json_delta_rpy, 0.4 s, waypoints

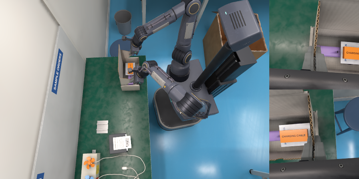R 419 -286 964, 34 -6 -94, -16 -99 0, 2. L 453 -74 963, 52 -9 -85, -17 -98 0, 2. Base. Camera 466 361 1960, -2 -35 -94, -98 19 -5

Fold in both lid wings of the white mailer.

{"right": {"position": {"x": -13.1, "y": 7.3, "z": -19.6}, "rotation": {"roll": -1.2, "pitch": -12.9, "yaw": -3.8}, "grip": 0.00}, "left": {"position": {"x": -15.4, "y": -2.9, "z": -20.1}, "rotation": {"roll": -3.1, "pitch": -12.1, "yaw": 4.3}, "grip": 0.00}}
